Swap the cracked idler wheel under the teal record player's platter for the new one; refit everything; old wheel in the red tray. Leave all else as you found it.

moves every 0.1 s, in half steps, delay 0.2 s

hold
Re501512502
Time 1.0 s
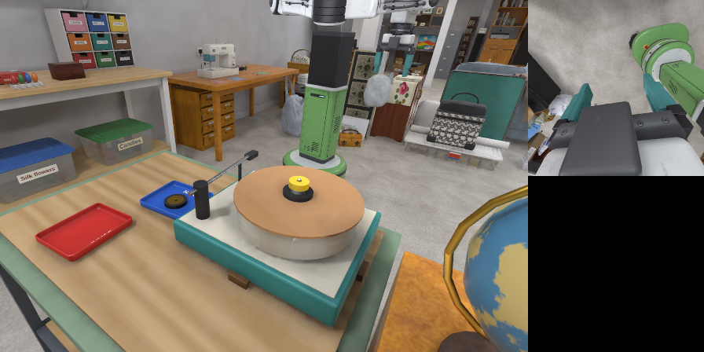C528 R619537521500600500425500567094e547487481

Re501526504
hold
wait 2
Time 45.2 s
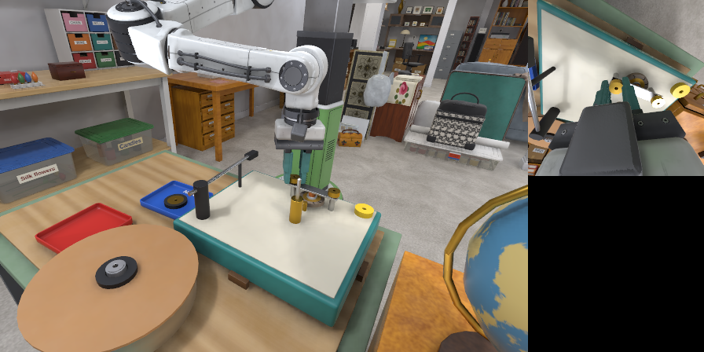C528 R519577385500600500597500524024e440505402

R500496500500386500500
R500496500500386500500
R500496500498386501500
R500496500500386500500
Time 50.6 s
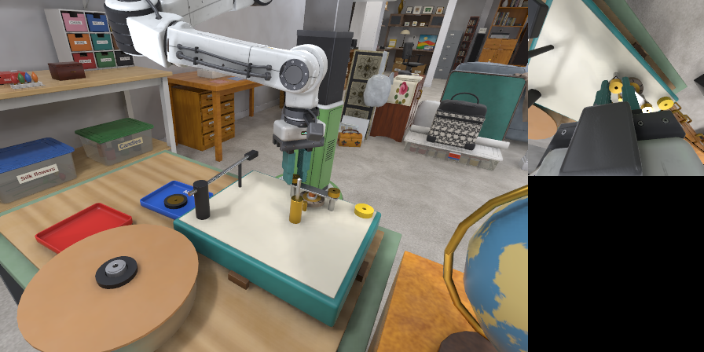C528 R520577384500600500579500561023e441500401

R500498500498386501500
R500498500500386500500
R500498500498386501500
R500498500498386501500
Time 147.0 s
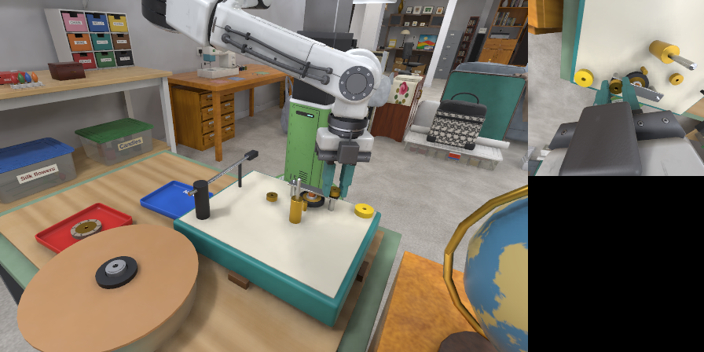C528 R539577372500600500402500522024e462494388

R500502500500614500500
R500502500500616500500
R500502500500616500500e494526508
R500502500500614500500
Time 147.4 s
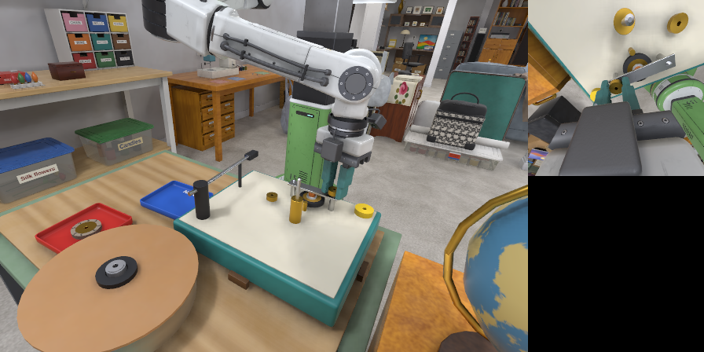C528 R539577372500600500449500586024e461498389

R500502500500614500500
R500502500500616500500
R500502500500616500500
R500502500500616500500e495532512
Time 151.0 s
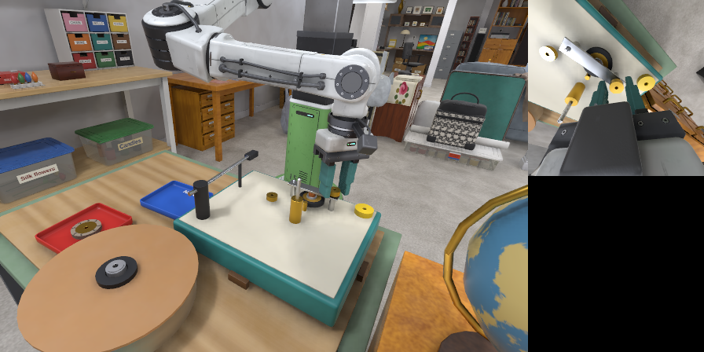C528 R539577372500600500588500548034e460507393

R500498500500390500500
R500498500500390500500
R500498500502390499500
R500500500502390499500e503486495
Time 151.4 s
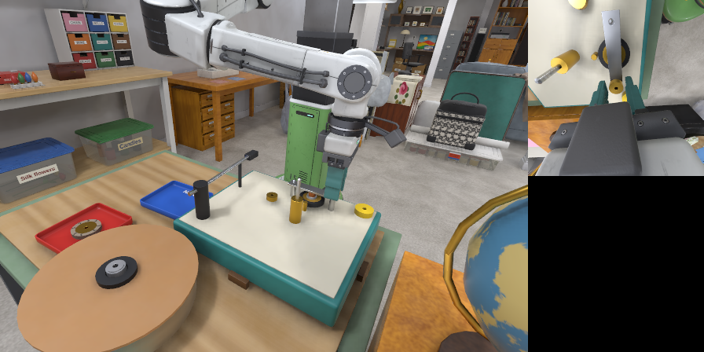C528 R539577372500600500527500596034e460501390

R500500500500390500500
R500500500500390500500
R500498500500390500500
R501500502500392500500
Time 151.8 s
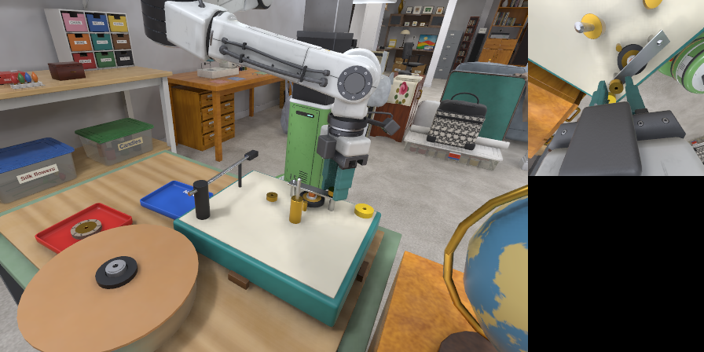C528 R539577372500600500450500587034e461497389

R500500500500392500500
R500498500500390500500
R500500500500390500500
R500500500500390500500e499490498
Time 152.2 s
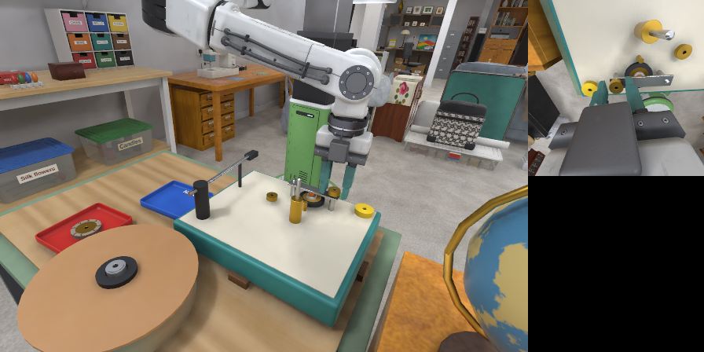C528 R539577372500600500403500525034e462493388

R500500500500390500500
R500498500500390500500
R501498502500398500466
R501500502500434500500
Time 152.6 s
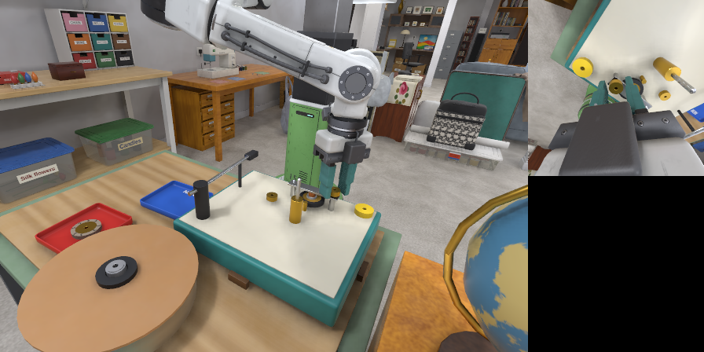C528 R539577372500600500414500448034e462490387

R500502500500482500500
R500502500501542502500
R500502500500588500500
R500502500500608500500e496522506
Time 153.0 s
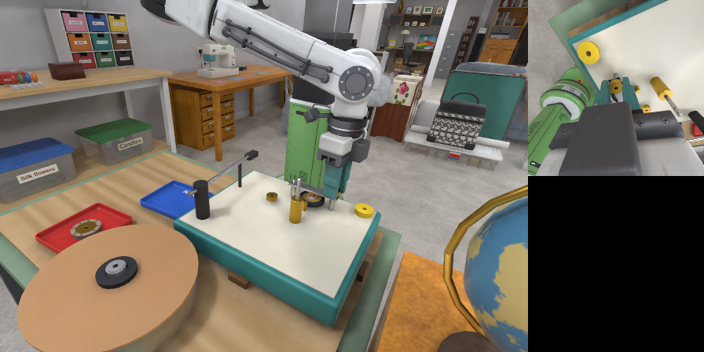C528 R539577372500600500418500442023e463490387

R500502500500612500500
R500502500500614500500
R500502500500614500500
R500502500500614500500
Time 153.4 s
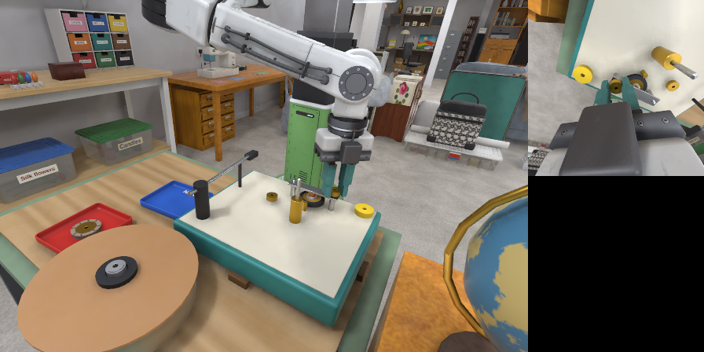C528 R539577372500600500400500509023e462493388

R500502500500614500500
R500502500500614500500
R500502500500614500500
R500502500500614500500e494526508
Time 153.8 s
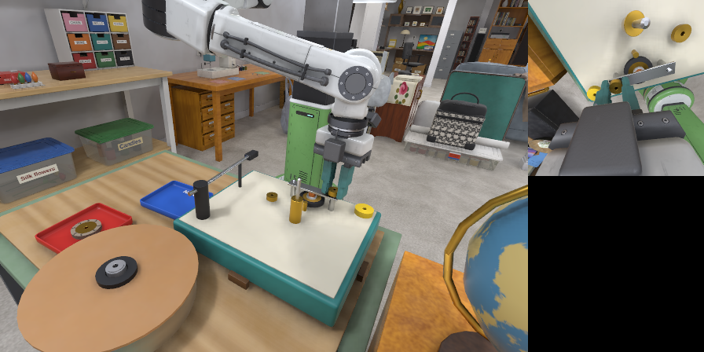C528 R539577372500600500447500585023e461496389

R500502500500614500500
R500502500500614500500
R500502500500614500500
R500502500500614500500
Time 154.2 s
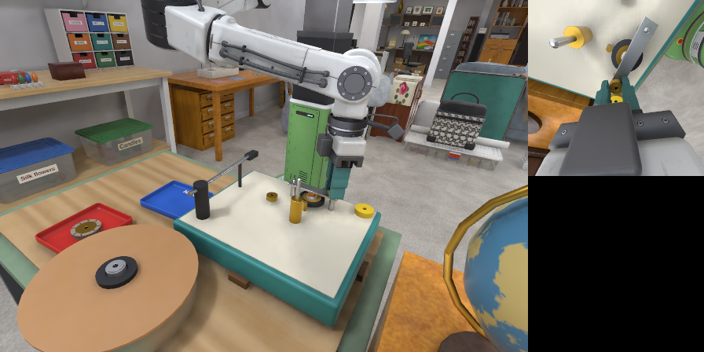C528 R539577372500600500526500597023e460501390

R500502500500614500500e495532512
R500502500500614500500
R500502500500614500500
R500502500500614500500
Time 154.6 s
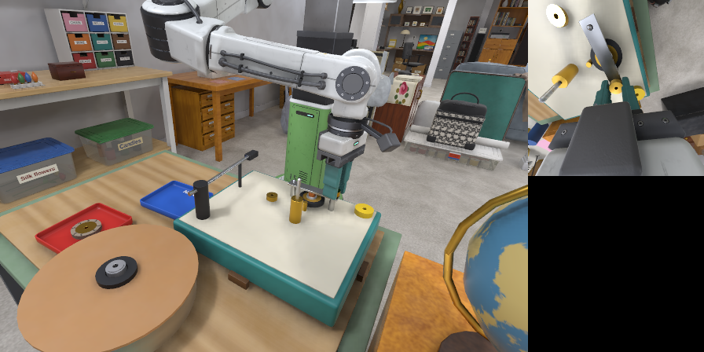C528 R539577372500600500583500556023e460507392

R500502500500614500500
R500502500500614500500
R500502500500614500500e501538516
R500502500500614500500
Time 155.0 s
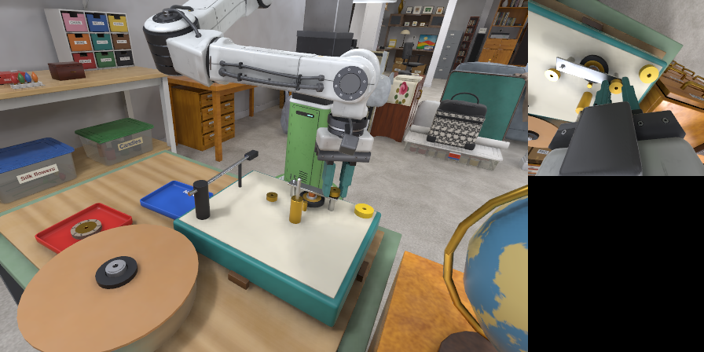C528 R539577372500600500597500477023e460512395

R500502500500614500500
R500502500500614500500
R500502500500614500500
R500502500500614500500
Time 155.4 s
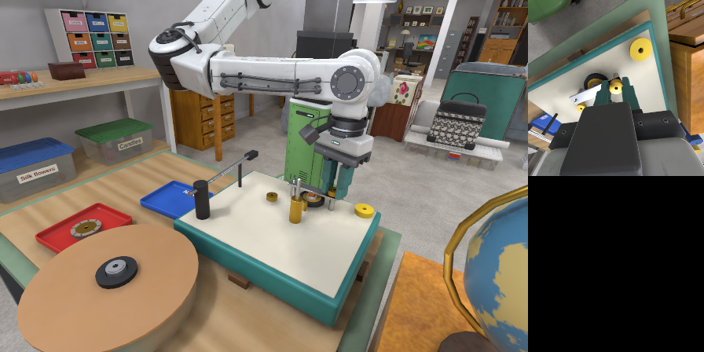C528 R539577372500600500541500409023e460520398

R498502501500606500500
R498502501500568500500
R498502501500528500500
hold
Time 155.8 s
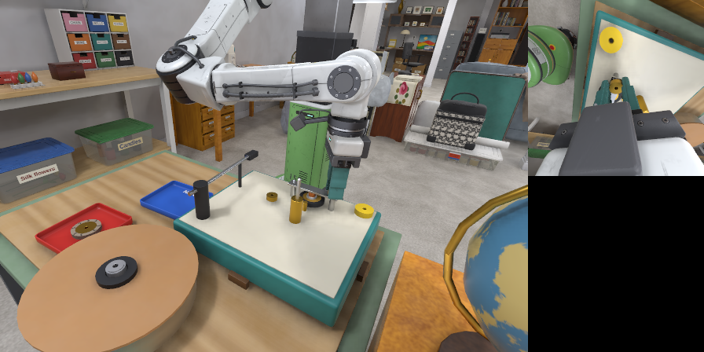C528 R539577372500600500483500401023e462526401

hold
R500500500500498500510
R500498500500492500500
R500498500500454500500
R498498501500412500500e493474485
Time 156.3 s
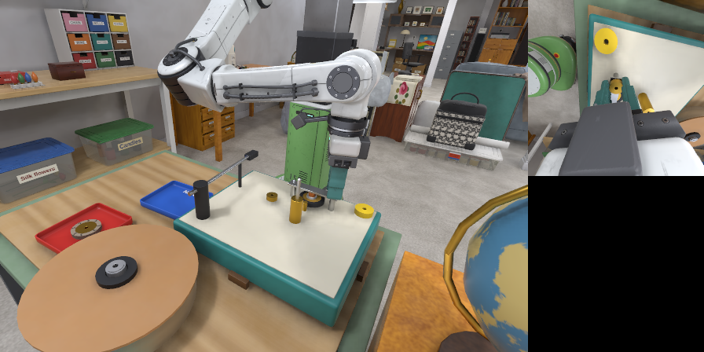C528 R539577372500600500482500402023e462526401

R500498500500390500500
R500500500500388500500
R500498500500388500500
R500498500500386500500
